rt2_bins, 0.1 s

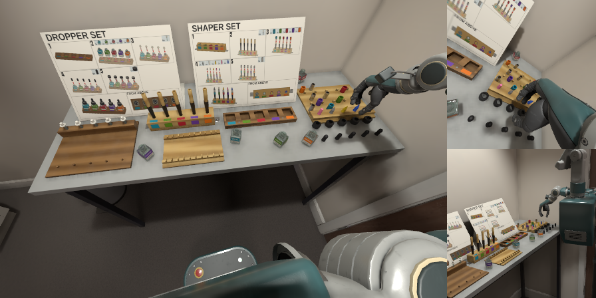R 428 -557 131, 0 0 -100, 96 -26 0, 31, tips 15 24 125, 24 70 126, 7 70 125, -10 40 66, -21 39 59. Base. Camera 120 -25 533, 54 -13 -83, -25 -97 0

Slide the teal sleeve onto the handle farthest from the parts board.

0 128 128 128 128 128 128 172 128 128 128 128 128 128 128 128 128 128 128 128 128 128 128 130 116 133
